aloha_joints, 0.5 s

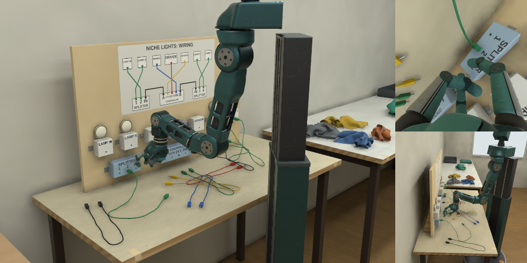R joints 34 8 103 1 -109 2, 445 -248 85, 55 -38 -75, 60 -44 67, 35, tips 0 30 107, 20 12 152, -20 12 152. Torso joints 763. Base. Camera 151 1479 735, 4 -96 -28, -100 -4 -1
[0.597, 0.143, 1.791, 0.013, -1.902, 0.035, 0.23, 0.000, 0.030, 0.107, 0.020, 0.012, 0.152, -0.020, 0.012, 0.152, 0.763, 0.000, 0.000, 0.000]

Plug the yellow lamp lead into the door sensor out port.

[1.013, 0.034, 1.831, 0.003, -1.862, -0.580, 0.23, 0.000, 0.030, 0.107, 0.021, 0.012, 0.152, -0.020, 0.011, 0.152, 0.763, 0.000, 0.000, 0.000]
